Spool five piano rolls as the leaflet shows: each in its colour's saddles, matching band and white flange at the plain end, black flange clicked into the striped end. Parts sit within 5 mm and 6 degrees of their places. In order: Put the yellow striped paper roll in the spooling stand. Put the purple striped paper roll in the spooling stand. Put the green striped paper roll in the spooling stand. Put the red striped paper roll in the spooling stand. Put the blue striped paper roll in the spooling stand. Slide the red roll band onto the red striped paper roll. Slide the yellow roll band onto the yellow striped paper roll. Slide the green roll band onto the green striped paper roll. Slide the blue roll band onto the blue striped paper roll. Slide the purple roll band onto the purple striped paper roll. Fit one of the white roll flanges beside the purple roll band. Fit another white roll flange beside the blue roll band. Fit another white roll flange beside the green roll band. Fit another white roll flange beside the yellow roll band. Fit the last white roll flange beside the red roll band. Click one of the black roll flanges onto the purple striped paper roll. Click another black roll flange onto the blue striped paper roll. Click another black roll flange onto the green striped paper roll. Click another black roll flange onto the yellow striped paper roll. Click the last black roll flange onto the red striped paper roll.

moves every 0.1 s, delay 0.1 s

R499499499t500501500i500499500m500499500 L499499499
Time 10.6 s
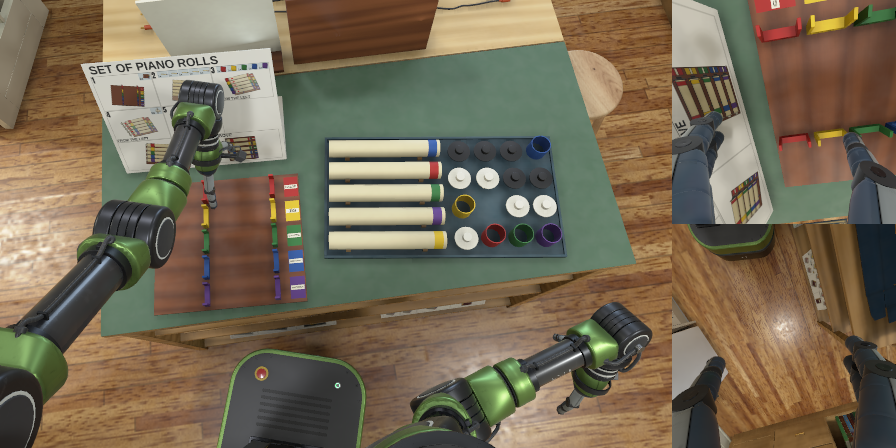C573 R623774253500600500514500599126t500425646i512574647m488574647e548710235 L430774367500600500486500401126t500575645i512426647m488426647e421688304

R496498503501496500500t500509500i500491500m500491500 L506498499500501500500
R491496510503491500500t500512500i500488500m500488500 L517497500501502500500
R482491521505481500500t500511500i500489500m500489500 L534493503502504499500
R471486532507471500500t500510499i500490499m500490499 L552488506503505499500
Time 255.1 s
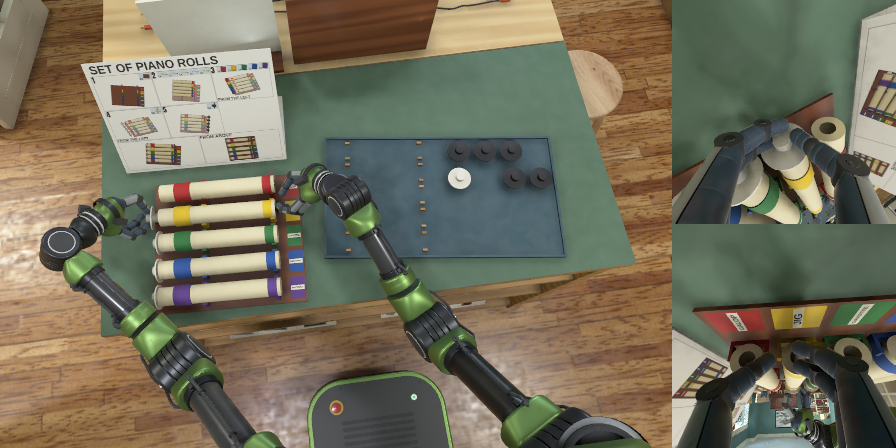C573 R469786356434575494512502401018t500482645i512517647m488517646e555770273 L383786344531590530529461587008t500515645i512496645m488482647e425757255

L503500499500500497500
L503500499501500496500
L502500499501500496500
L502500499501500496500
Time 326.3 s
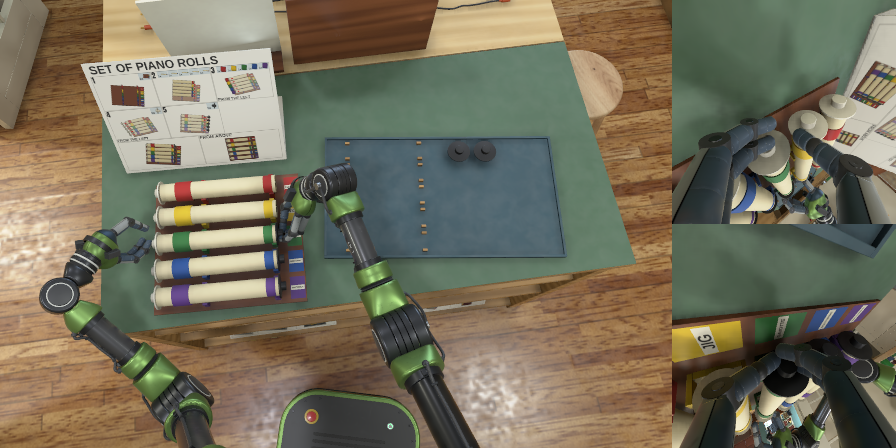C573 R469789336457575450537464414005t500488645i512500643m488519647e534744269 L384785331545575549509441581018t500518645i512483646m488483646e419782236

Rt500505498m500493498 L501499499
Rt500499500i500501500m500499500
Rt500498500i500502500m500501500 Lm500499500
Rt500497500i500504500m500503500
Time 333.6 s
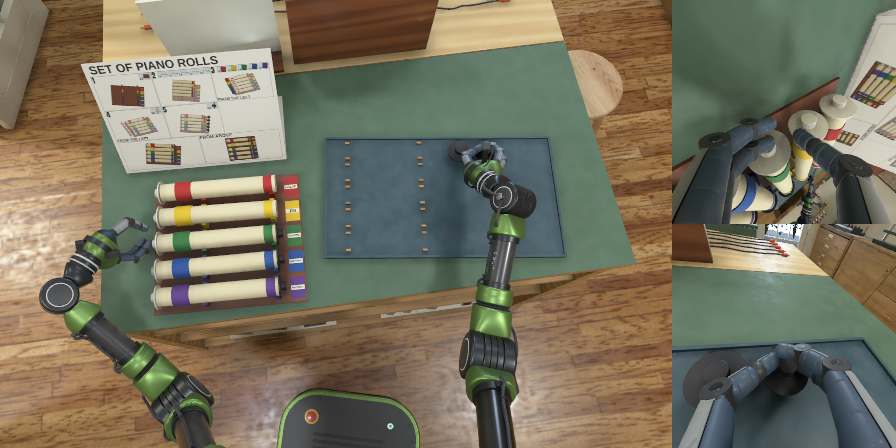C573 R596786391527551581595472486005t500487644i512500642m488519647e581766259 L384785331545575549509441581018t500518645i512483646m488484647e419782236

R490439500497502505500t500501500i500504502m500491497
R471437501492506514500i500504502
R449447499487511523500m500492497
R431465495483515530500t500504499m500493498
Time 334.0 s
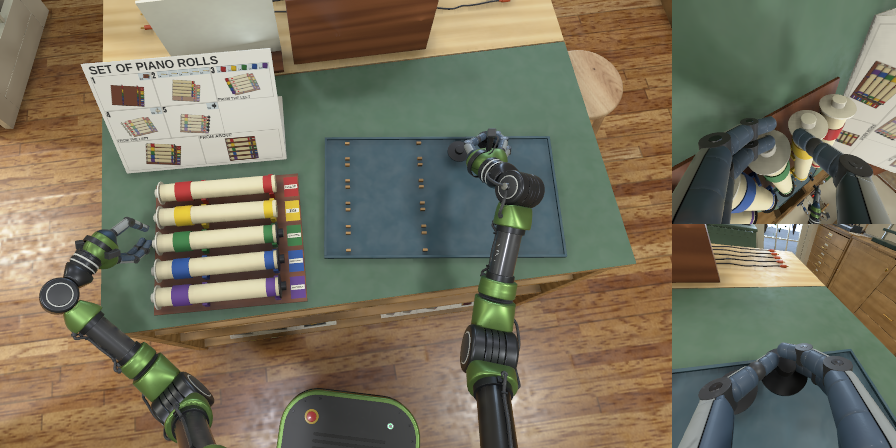C573 R593770392526555579596477485008t500485645i512502644m488518647e581761263 L384785331545575549509441581018t500518645i512483646m488484647e419782236

R420481490480516533500
R416495484479517534500
R416502479478516534500t500506498i500499500m500492498
R417507475478516532500t500507497i500498499m500491497
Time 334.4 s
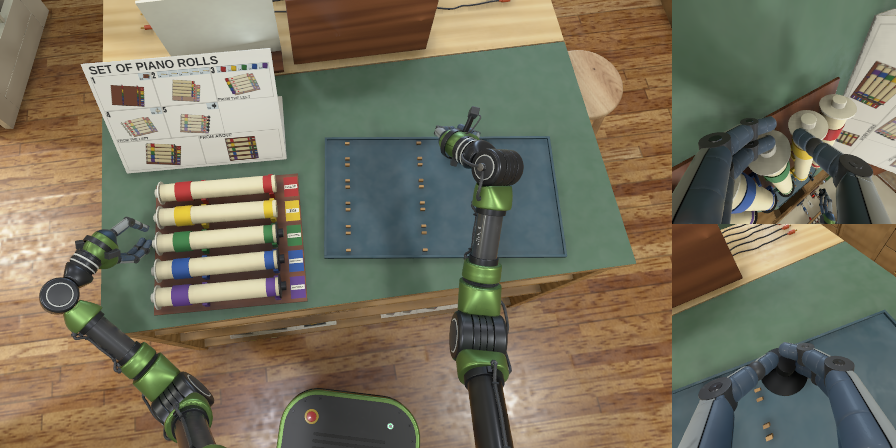C573 R570762389516577562595505470009t500485645i512503644m488518647e572754270 L384785331545575549509441581018t500518645i512483646m488484647e419782236

R418508472478515530500t500508497i500497499m500489497
R418509470477515528500t500509497i500496499m500488496
R419508467477514527500t500510496i500496498m500487495
R419506466476514525500
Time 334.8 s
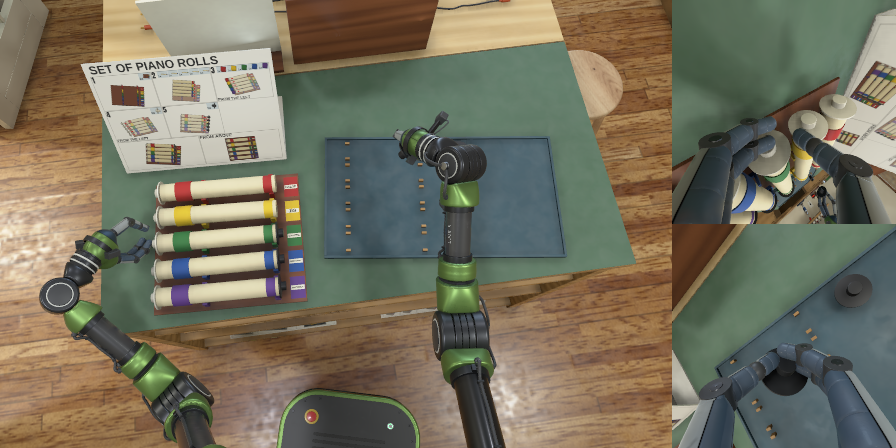C573 R543765381496591541583525451006t500486644i512501644m488518647e563753270 L384785331545575549509441581018t500518645i512483646m488484647e419782236

R420504464476515523500i500498499m500486495 L500499499
R420501463475515521500t500507498i500500501m500487496 L495501502502503502500
R421500462475516520500t500506498i500502501m500488496 L489503507503506504500
R421500462475517519500t500505498i500502501m500489496 L489508516506511507500
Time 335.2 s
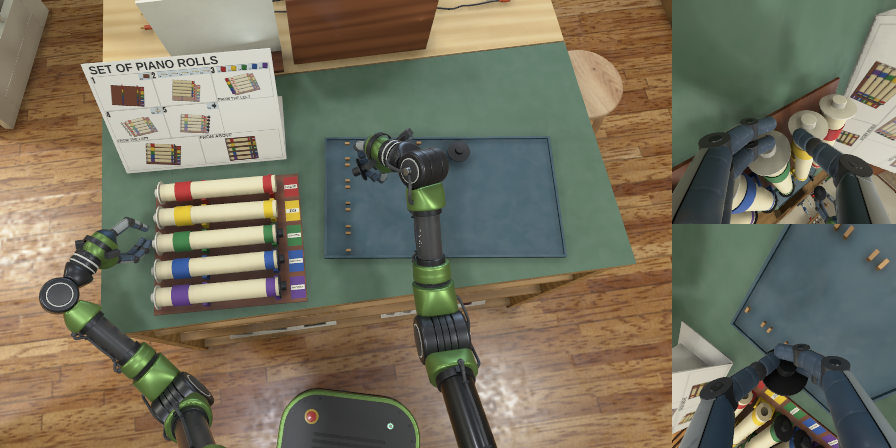C573 R516767370476595518566529431005t500487644i512499643m488518647e554754269 L384785331545575549510441580018t500518645i512483646m488484647e419782236

R422501464476518519500t500504499i500503501m500490497 L493511522509515509500
R428503467478516518500t500503499i500503501m500491497 L500510522509514509500
R438505471481514516500 L506507517507511507500
R455509479487510512500 L510503510
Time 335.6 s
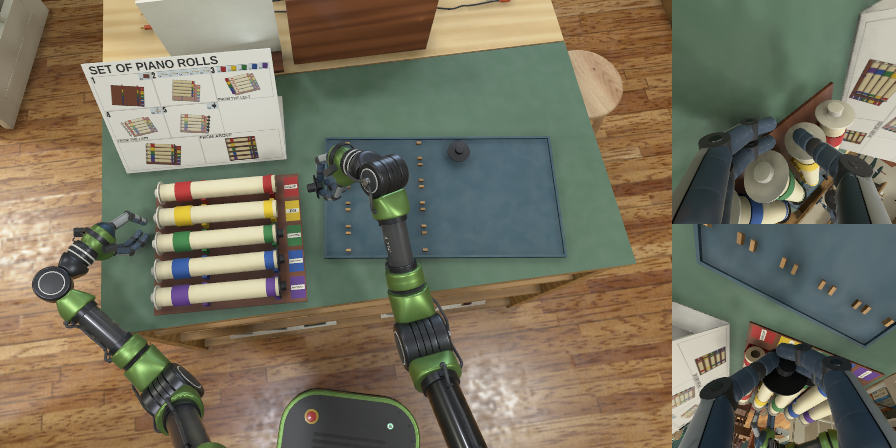C573 R491768358458591499546520414007t500486645i512501644m488518647e545754267 L381789337546575549525437573018t500518645i512483646m488484647e414777241

R470511486 L512501504502503503500
R485510493497503503500 L509499501
hold
hold
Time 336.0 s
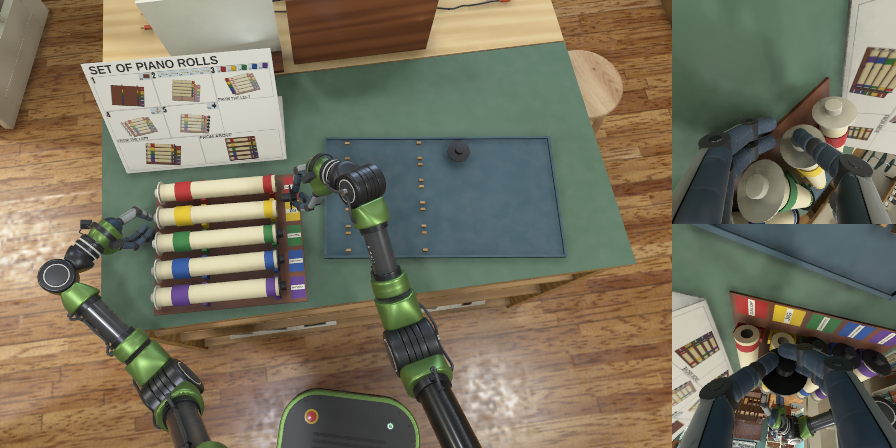C573 R478771353449586493537514408008t500486645i512503644m488518647e541756264 L384790340545575549532436570018t500518645i512483646m488484647e415777242

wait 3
Lt500499500
hold
hold
R504490503501500501500 L495499498
R506484506503501501500 L490499498
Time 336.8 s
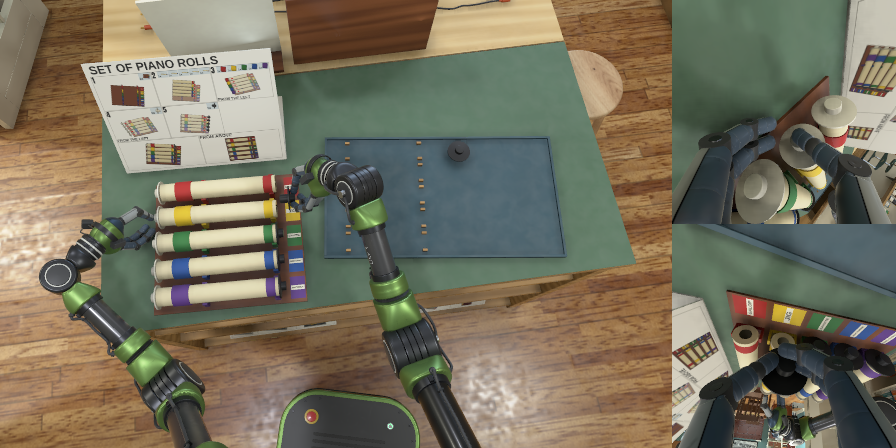C573 R478772353449586493537514408008t500486645i512503644m488518647e541756264 L384790340545575549532436569017t500517645i512483646m488484647e415777242

R506486503501501501500 L492499498t500501500
R504496497499500500500 L499499499
R500506494 L506499499
R497511494 L509499500
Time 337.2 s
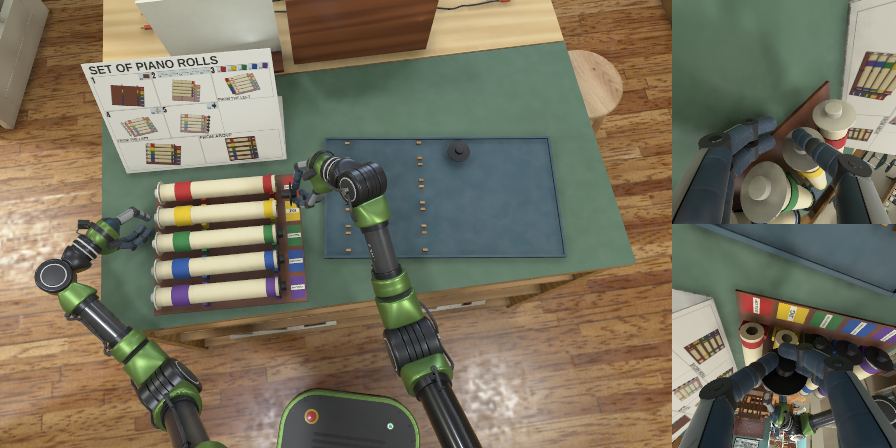C573 R479768354448586494536515408008t500486645i512503644m488518647e541755265 L382790340545575549532435569017t500518645i512483646m488484647e414776243

R496510496 L508499500
hold
hold
hold
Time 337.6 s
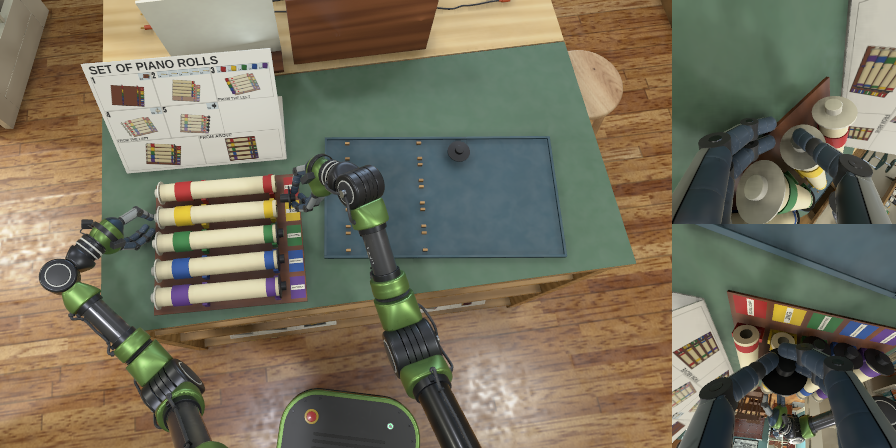C573 R478771353449586493536514408008t500486645i512503644m488518647e541756264 L384790340545575549532436570017t500518645i512483646m488484647e415777242

hold
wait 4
R504489502501500500500 L495499498
R506482504502499501500 L490499498
R506485502501500500500 L493498498500500499500
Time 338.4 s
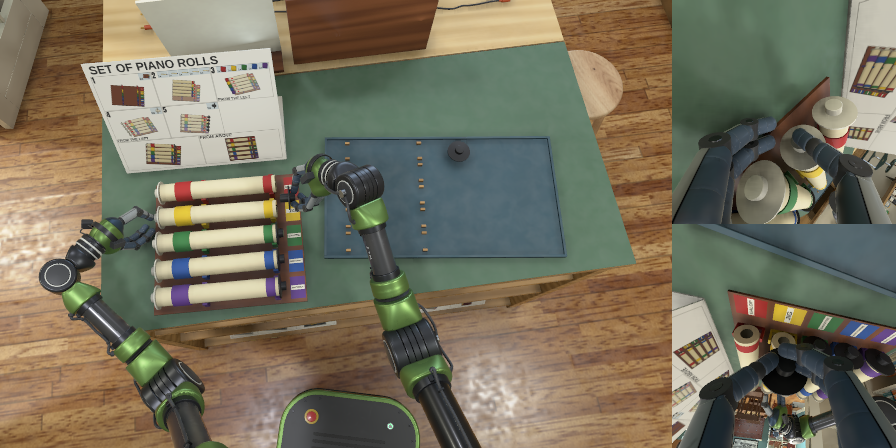C573 R478770353449586493536515408008t500486645i512503644m488518647e541756264 L383790340545575549532436569017t500518645i512483646m488484647e415777242

R504497497499500500500 L500499498
R499507494 L506499499
R496512495 L509498500
R496510496
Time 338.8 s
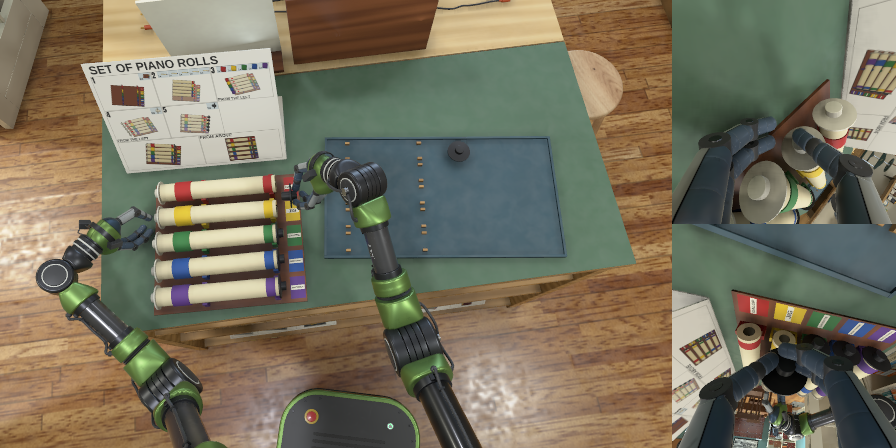C573 R479769353449586493536514408008t500486645i512503644m488518647e541755265 L383790340546574549531435570017t500518645i512483646m488484647e414776242

L505499499
hold
hold
hold
hold
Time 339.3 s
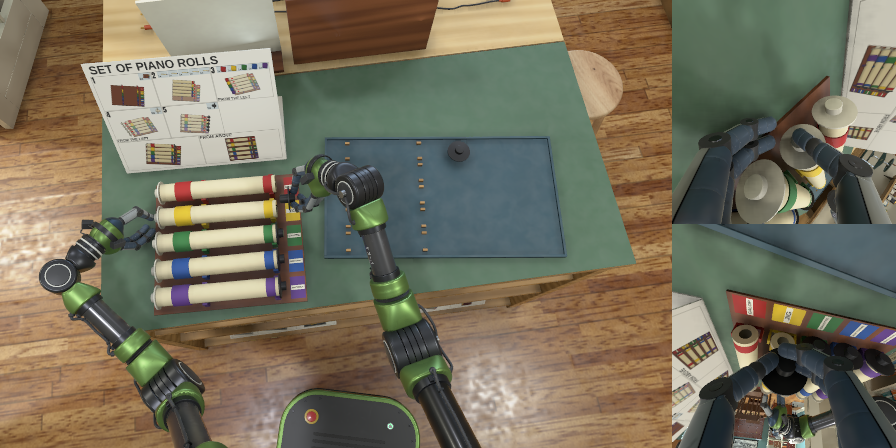C573 R478772353449586493536514408008t500486645i512503644m488518647e541756264 L384790340546574549531435570017t500518645i512483646m488484647e415777242

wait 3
R504490504501500500500 L495499499
R507484507503501500500 L490498498
R507486504501501500500 L492498498
R504496497499500500500 L499499498
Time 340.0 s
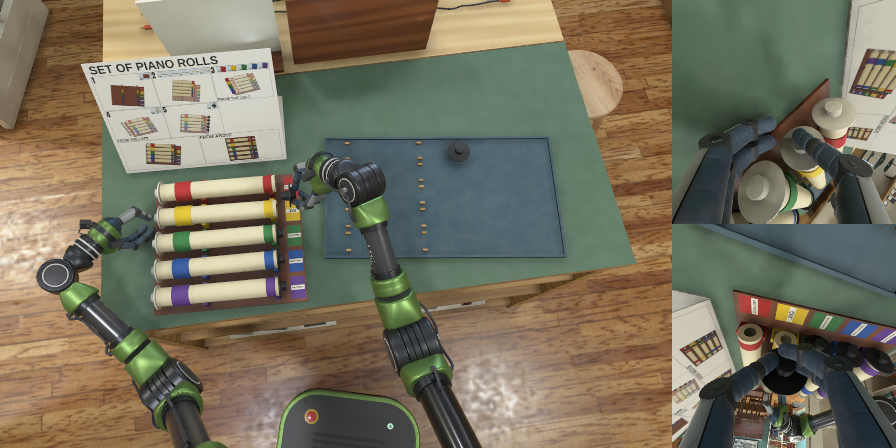C573 R479769354449586494536516408008t500486645i512503644m488518647e541755265 L382790340546574549531435570017t500518645i512483646m488484647e414776242

R499506493 L506499499
R496511494 L509498500
R495509496 L508498500
R497505497 L505499499
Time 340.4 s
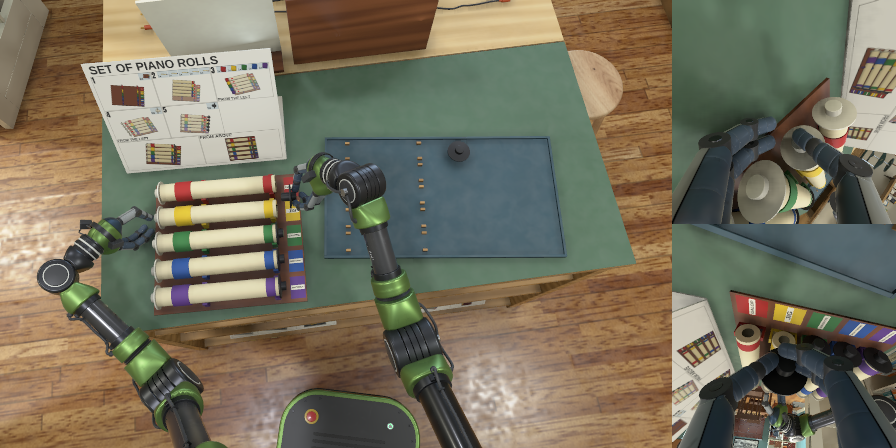C573 R479770353449586493536514408008t500486645i512503644m488518647e541756264 L384790340546574549531435570017t500518645i512483646m488484647e414777242

hold
R501500498500500500500
R501499499
hold
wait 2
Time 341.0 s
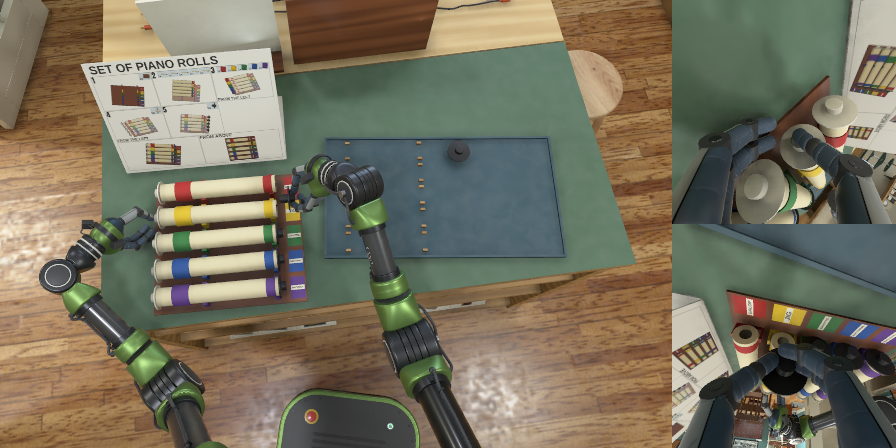C573 R478771353449586493536514408008t500486645i512503644m488518647e541756264 L384790340546574549531435570017t500518645i512483646m488484647e415777242

hold
R504490502501500500500 L495498499
R506483504502499501500 L490498498
R507486502501500500500 L493498498
R505496497499500500500 L500499498
